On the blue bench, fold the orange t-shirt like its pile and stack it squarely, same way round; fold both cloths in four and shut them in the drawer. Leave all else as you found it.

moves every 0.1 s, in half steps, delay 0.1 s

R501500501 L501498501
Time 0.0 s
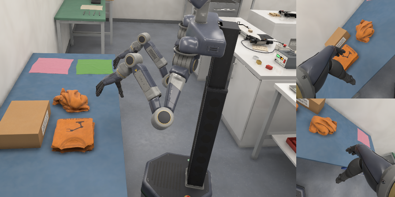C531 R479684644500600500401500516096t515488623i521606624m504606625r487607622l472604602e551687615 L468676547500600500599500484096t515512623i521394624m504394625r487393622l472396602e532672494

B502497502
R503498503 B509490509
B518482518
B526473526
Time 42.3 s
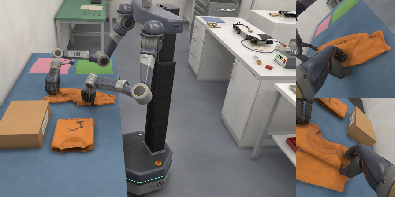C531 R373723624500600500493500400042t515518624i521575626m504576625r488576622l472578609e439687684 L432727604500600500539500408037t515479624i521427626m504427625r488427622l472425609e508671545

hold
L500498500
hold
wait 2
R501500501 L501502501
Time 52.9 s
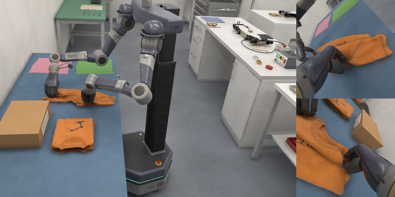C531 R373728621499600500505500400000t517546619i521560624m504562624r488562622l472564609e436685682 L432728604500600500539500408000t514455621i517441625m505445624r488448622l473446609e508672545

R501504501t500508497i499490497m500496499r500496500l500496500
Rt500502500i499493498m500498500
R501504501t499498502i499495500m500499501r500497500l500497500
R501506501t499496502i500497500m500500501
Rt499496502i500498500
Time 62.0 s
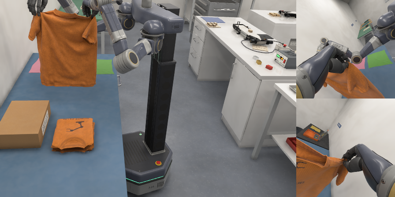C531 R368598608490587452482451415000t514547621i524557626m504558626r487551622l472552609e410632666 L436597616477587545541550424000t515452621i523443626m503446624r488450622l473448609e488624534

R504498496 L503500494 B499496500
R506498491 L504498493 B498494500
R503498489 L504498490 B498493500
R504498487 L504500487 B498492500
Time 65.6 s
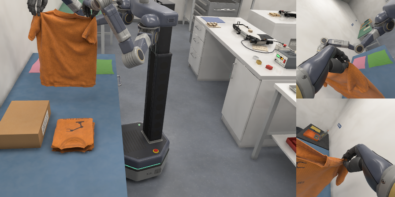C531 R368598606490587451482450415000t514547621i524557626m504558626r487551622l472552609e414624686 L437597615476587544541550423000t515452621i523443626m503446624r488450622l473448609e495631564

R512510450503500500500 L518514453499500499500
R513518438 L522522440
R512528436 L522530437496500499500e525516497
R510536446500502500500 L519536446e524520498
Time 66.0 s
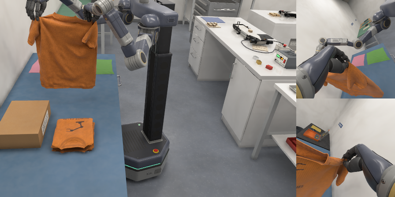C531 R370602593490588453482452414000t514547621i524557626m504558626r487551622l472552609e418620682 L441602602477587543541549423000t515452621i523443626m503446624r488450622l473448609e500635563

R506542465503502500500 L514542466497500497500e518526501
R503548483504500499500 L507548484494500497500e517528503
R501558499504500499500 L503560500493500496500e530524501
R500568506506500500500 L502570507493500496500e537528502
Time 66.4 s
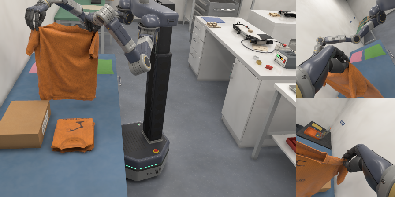C531 R371614587491589456482455413000t514547621i524557626m504558626r487551622l472552609e420624680 L442614596479589540542545421000t515452621i523443626m503446624r488450622l473448609e506641564

R500572508507500498500 L503572511491500497500
R500572511508500497500 L502570513491500497500
R497566517507500498500 L500564517493500496500
R496558524506500500500 L499556524493500496500e509532511
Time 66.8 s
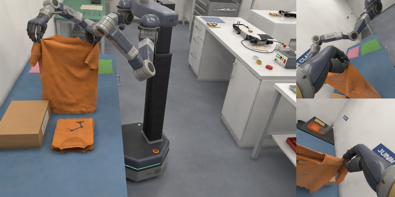C531 R370630589492592461481460410000t514547621i524557626m504558626r487551622l472552609e420636681 L442630599481592535543540419000t515452621i523443626m503446624r488450622l473448609e510650566

R498554534507500498500 L498552534494500497500e509530511
R499550541507500498500 L497552544494500497500e504532513
R495548548507500498500 L495548551494500497500
R492548554507500498500 L494546555494500497500
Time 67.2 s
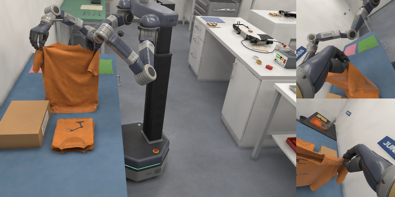C531 R369642597492594466481465408000t514547621i524557626m504558626r487551622l472552609e419647685 L441642607484594531544535417000t515452621i523443626m503446624r488450622l473448609e511657569

R493546560506500497500 L494546561494500497500
R493546565506500497500 L493546565494500497500
R493544568507500498500 L491544569494500497500e490520513
R491544569507500498500 L493542571494500497500e489516512
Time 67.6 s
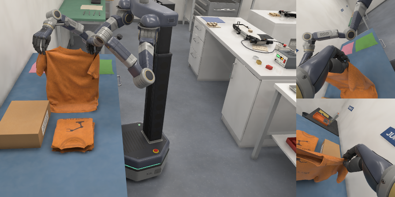C531 R367653611493595470480470407000t514547621i524557626m504558626r487551622l472552609e419658692 L439653621486595527545530416000t515452621i523443626m503446624r488450622l473448609e510663572

R490544571507500498500 L493542571494500497500e482522516
R493544571507498498500 L491544572494500497500e474530522
R491544569507498498500 L491544572494500497500m502510495
R490544568507500498500 L493544571494500497500
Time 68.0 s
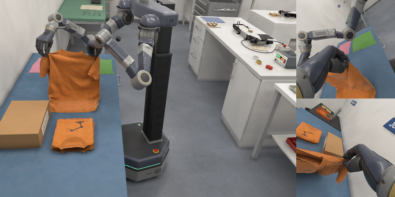C531 R365663626494597475480475405000t514547621i524557626m504558626r487551622l472552609e420667700 L437663636489597522545525414000t515452621i523443626m503446625r488450622l473448609e505669576

R490544565507500498500 L493546568494498497500
R494546561508500497500 L493548562494498497500
R494548558507500498500 L493548560494500497500
R493548557507500498500 L494548558494500497500
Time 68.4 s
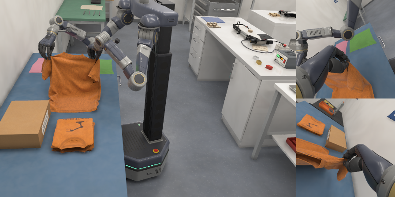C531 R363674640495598480480480404000t514547621i524557626m504558626r487551622l472552609e422673707 L435674650491598518546520413000t515452621i523443626m504445625r488450622l473448609e500673581

R494548555507500498500 L494548558494500497500
R494548555507500498500 L494548558494500497500e473508516
R494546555507500498500 L493548557493500499500e472506517
R494546555507500498500 L493548557493500499500e471510522
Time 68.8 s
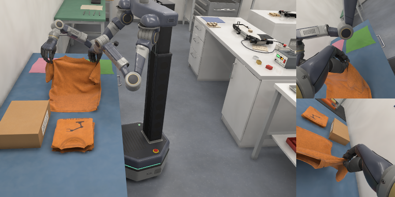C531 R362685652496599485479485403000t514547621i524557626m504558626r487551622l472552609e424678713 L433685662493599513546515412000t515452621i523443626m504445625r488450622l473448609e494676585

R494548555507500498500 L494548558494498497500t505471482
R494548555507500498500 L493550557494498497500
R494548555507500498500 L494550555494500497500
R492550554507500498500 L494550555493500496500
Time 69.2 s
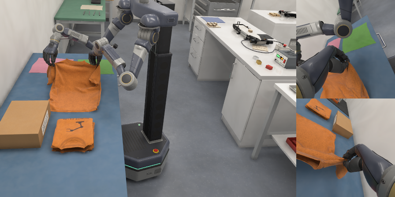C531 R360696665498600490479490403000t514547621i524557626m504558626r487551622l472552609e427683719 L432696675496600508546510412000t515451621i523443626m504445625r488450622l473448609e488678591

R494548552507500498500 L494550555493500496500
R495548551507500498500 L492552554494500497500
R494550550507500498500 L494554552494498497500
R494552550507500498500 L495554551494498497500
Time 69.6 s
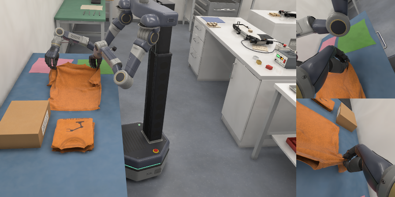C531 R358708677499600496479495402000t514547621i524557626m504558626r487551622l472552609e429685723 L430707687499600503547504412000t515451621i523442626m504445625r488450622l473448609e481681599

R495552548507500498500 L494554550494500497500
R495554545506500500500 L494554547496500499500e475504532
R496550541504500501500 L495552540
R498544534 L496548533
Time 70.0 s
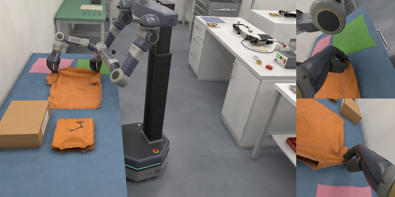C531 R357720687500600500479500402000t514547621i524557626m504558626r487551622l472552609e431687727 L429719697500600500547500412000t515451621i523442626m504445625r488450622l473448609e476682606

R498534526 L499538524
R499522516 L499524516
R502510507 L499512507
hold
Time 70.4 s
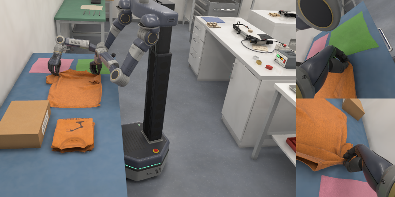C531 R356725691500600500479500402000t514547621i524557626m504558626r487551622l472552609e432688728 L428725701500600500547500412000t515451621i523442626m504445625r488450622l473448609e475684610

hold
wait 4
L504498499
hold
hold
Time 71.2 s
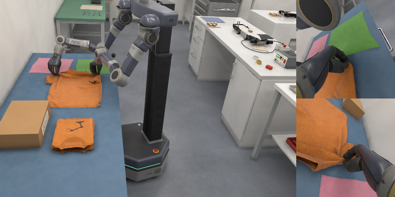C531 R356725691500600500479500402000t514547621i524557626m504558626r487551622l472552609e433688728 L428725701500600500547500412000t515451621i523442626m504445625r488450622l473448609e476684609

hold
R501498501494500500500 L501500501496500499500
R503500503487500502500 L500502503490500496500
R503504506479500505500 L500504506484500493500
R503506508473500505500 L499506507481500490500
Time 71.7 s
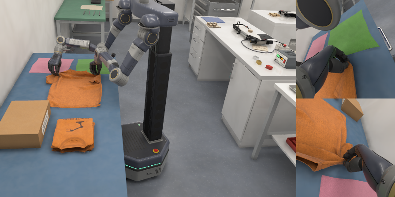C531 R356726691499600493479493402000t514547621i524557626m504558626r487551622l472552609e434689729 L428726701502600495547495412000t515451621i523442626m504445625r488450622l473448609e471682612

R502504510472500506500 L497506509480500489500
R502504510470500508500 L497504509480500489500
R502504507476500505500 L500504506483500492500
R501502504485500505500 L501502504490500496500
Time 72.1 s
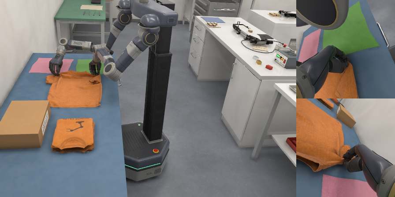C531 R356727692494596471480471407000t514547621i524557626m504558626r487551622l472552609e437691731 L427727702511597480545477414000t515451621i523442626m504445625r488450622l473448609e462677619

R503500500 L504500501496500499500
hold
hold
hold
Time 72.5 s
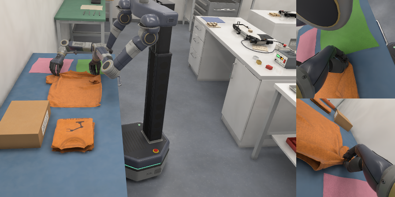C531 R356727693493594467480466408000t514547621i524557626m504558626r487551622l472552609e437691731 L427727703512597477545474415000t515451621i523442626m504445625r488450622l473448609e461676620

R503498500499500499500
hold
hold
R501498501t505526485i496478490m500488494 L501498501t504475485i496522490m500510495l500499500
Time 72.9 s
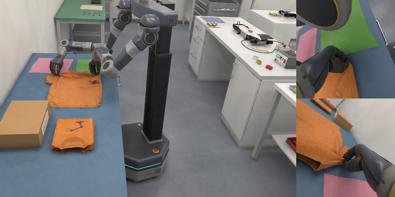C531 R356727693493594466480466408000t514547621i524557626m504558626r487551622l472552609e437691731 L427727703512597477545474415000t515451621i523442626m504445625r488450622l473448609e461676620

Rt503512495i497488495m500494497r500504500l500504500 Lt502490495i497513495m500504498r500496500l500495500
R503498503t501494502i498498499m500500499r500508500l501506500 L501498504t500508502i497502498m500498500r500492500l500493500
R501498504t502487504i499502500m501502500l500506500 Lt499514504i496498500m500497501r500492500l500493500
R501498504t502482503i499505499m501505499r500509500l500508500 L503498503t501520504i498494499m500494500r500491500l500491500
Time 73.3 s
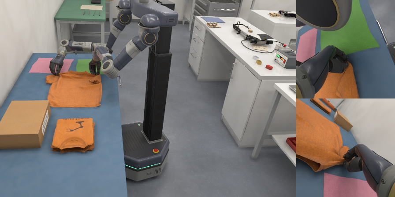C531 R356727693493594466480466408000t514544622i522558626m503558625r488556622l472557609e437691731 L427727703512597477545474415000t514454621i522442626m504443625r488445622l473443609e461676621

R503496503t501486502i499504499m501504500r500504500 L500498503t501516503i498495500r500495500l500494500
R503496503t500491501i500506500m500506500r500506500l500507500 L500498503t500510501i499494500m500494500r500493500l500493500
R503498503t500497500r500504500l500505500 L501498501t500502500i500497500m500497500r500496500
R501498504t500497499i500505500m500505500r500506500l500506500 L501498501t500502499i501495500m500495500r500494500l500494500
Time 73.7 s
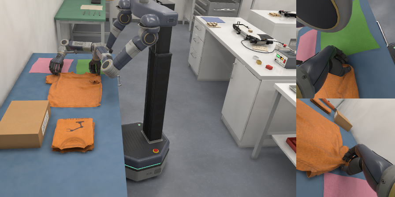C531 R356727694493594466480466408021t515528625i521563625m504564625r487563622l472565609e437691731 L427727704512597477545474415020t515472625i520437625m504436625r488437622l472435609e460676621

Rt500498500 L501498504
Ri500502500 Lt500502500
R503498500 L503498500
hold
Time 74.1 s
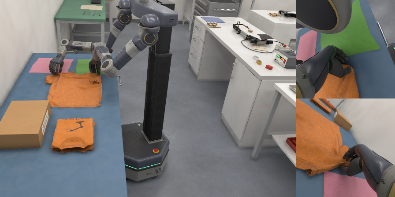C531 R356727695493594466480466408027t515526625i521567625m504567625r487568622l472569609e437691732 L427727705512597477545474415026t515474624i521433625m504432625r488432622l472430609e460676622

hold
R503482500503500500500t500498500i500502500m500502500r500502500l500502500 L503482500504498501500t500502500i500498500m500498500r500498500l500498500
R501462501508502500500t500497500i500504500m500503500r500504500l500504500 L503464500509496503500t500504500i500496500m500497500r500496500l500496500e498492487
R503442500513506498500t500495500i500505500m500505500r500505500l500505500 L501444499511492505500t500505500i500495500m500495500r500495500l500495500
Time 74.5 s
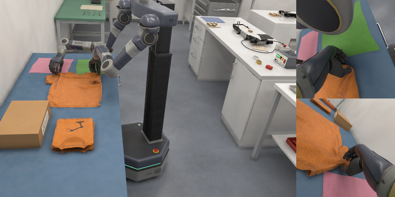C531 R356723695493595469479468407030t515525625i521569625m504569625r487570622l472571609e437691731 L427723705511597480547477415029t515475625i521431625m504431625r488430622l472428609e460675620

R501428499517512497500t500497500i500503500m500503500r500503500 L504430496513488507500i500497500m500497500r500497500l500497500
R500424494517516494500t500497500i500503500m500503500r500503500l501503500 L508424489511484508500t500503500i500498500m500497500r500498500l500498500
R497424489517520494500t500498500m500502500l501502500 L510426479510480510500t500503500i500498500r500498500l500498500
R493428485518522493500t500498500i500502500 L514430466509478508500
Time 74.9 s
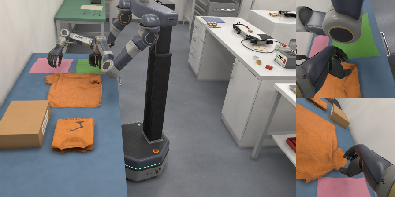C531 R355707695494598482467481407037t515521625i521573625m504573625r487574622l473576609e434689730 L428707703506599490558488419037t515479625i521427625m504427625r487426622l472425609e462675615

R488432480517520491500t500498500i500502500m500502500r500502500l500502500 L519434457509480506500i500498500m500498500r500498500l500498500e516500466
R484434476515520493500 L522438449509480506500e522502460
R484440473515520493500 L523442442507480507500t500501500e529506458
R487454476513516496500 L522454449506484506500e529508467
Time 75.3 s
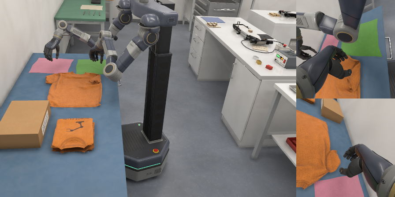C531 R352693690499600496452495412041t515519625i521575625m504575625r487576622l473577609e426683726 L432693692502600498571497429041t515481625i521425625m504425625r487425622l472423609e467676607

R493468482508512497500 L518470461504488504500e522506477
R497484492504506499500 L510486481
L503496494
hold
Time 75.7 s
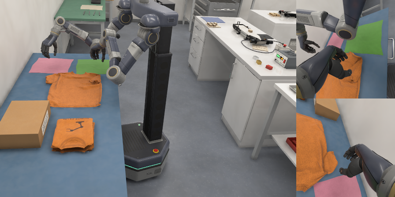C531 R350689688500600500447500415041t515519625i521575625m504575625r487576622l473577609e423680725 L434689687500600500574500433041t515481624i521425625m504425625r487425622l472423609e470677604

hold
B500501499
B499509490
B499524473
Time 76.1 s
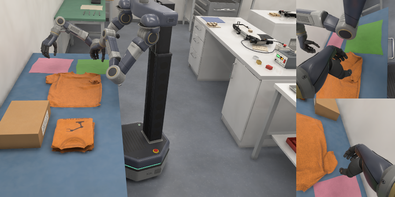C531 R351689689500600500446500416041t515519625i521575625m504575625r487576622l473577609e424681724 L434689687500600500574500432041t515481624i521425625m504425625r487425622l472423609e470677603

B499539457
B499548446
B499551443
L503500500 B499548446
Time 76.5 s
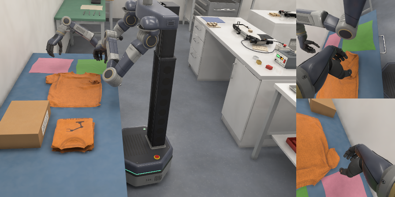C531 R360689695500600500434500425041t515519625i521575625m504575625r487576622l473577609e438681719 L442689680500600500562500422041t515481624i521425625m504425625r487425622l472423609e464677592

B499538457
B499524473
B500509490
hold
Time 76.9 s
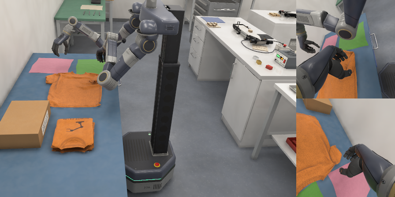C531 R365689698500600500427500431041t515519625i521575625m504575625r487576622l473577609e445681715 L446689675500600500555500416041t515481624i521425625m504425625r487425622l472423609e460677586

hold
hold
hold
hold
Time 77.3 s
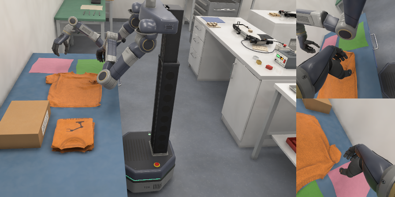C531 R365689699500600500428500431041t515519625i521575625m504575625r487576622l473577609e445681715 L446689677500600500555500416041t515481624i521425625m504425625r487425622l472423609e460677587

hold
hold
hold
R514502497500502500500 L501502487500494500500
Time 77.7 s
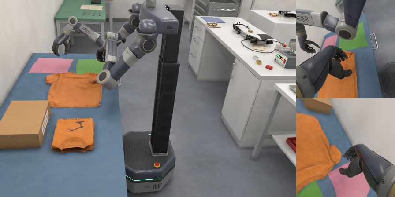C531 R365689699500600500428500431041t515519625i521575625m504575625r487576622l473577609e445681715 L446689676500600500555500416041t515481624i521425625m504425625r487425622l472423609e460677587

R527504492500506500500i500499500m500499500r500499500l500499500 L501508470500488500500t500499500i500501500m500501500r500501500l500501500
R541510487500508500500 L501514453500482500500
R553514482500512500500t500502500m500501500r500498500l500498500 L500518439500476500500t501498500i499500500r500502500
R563518480500514500500t500506499i500498500m500499500 L499522426500472500500i500501500m500501500r500501500l500501500
